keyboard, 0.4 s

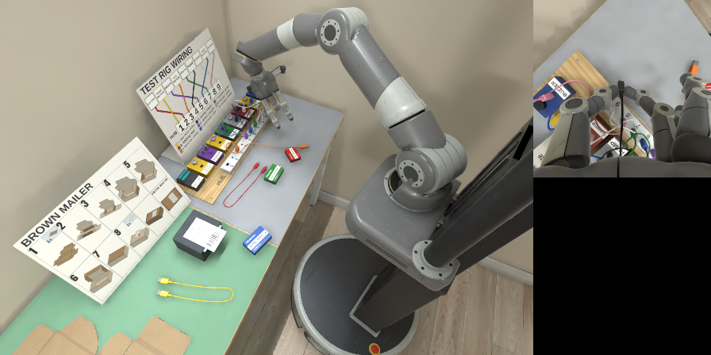R 38 882 1001, 37 92 13, 32 0 -95, 5, tips 0 -17 175, 30 102 173, 0 12 177, -30 112 168. Base. Camera 1777, 0 82 58, 100 0 0

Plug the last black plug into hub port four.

> a24 r33 s72 k7 q2 j17 x5 index 0 -4 3 ring 0 -8 4
